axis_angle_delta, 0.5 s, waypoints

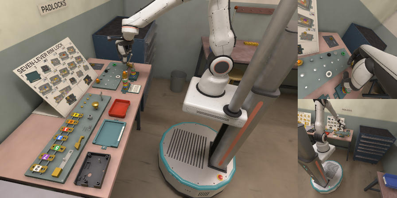R 652 2 941, 2 0 -100, 70 -72 1, 17, tips 24 39 155, 25 94 157, 9 62 105, -14 57 94, -30 55 84. Base. Camera 148 850 1443, 26 -72 -65, -93 -36 3

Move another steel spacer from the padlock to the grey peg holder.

position: -7.7 -0.8 0.7; rotation: 0.05 1.00 -0.07 0.9; gripper: 1.7; thumb: -0.1 0.0 0.0; index: 0.0 0.0 0.0; middle: 0.0 -0.1 0.0; ring: 0.0 0.0 0.0; little: 0.0 0.0 0.0
